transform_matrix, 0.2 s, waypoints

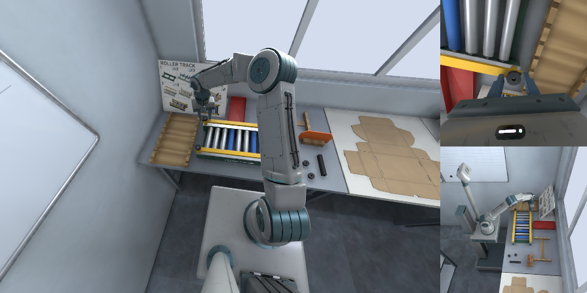R 544 323 113, 0 0 -100, -32 95 0, 42. Base. Camera -8 160 730, 52 7 -85, 14 -99 0
matrix: -0.949 -0.315 0.001 0.544 -0.315 0.949 -0.003 0.323 0.000 -0.003 -1.000 0.113; gripper: 0.042
base: 0.000 0.000 0.000

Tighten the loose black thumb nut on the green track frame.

matrix: -0.949 -0.315 0.001 0.543 -0.315 0.949 -0.003 0.323 0.000 -0.004 -1.000 0.113; gripper: 0.002
